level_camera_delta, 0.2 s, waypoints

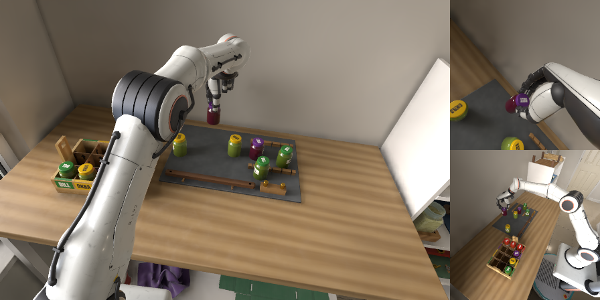R -1 552 879, 0 100 1, -18 -1 98, 34, tips 22 37 176, 34 92 178, 9 93 178, -14 58 83, -30 58 75. Base. Camera 743, 5 67 74, 100 -7 0

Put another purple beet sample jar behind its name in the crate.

R456489472499491500485t502527493i498487496m499486495r499501498l500500499 B500500500
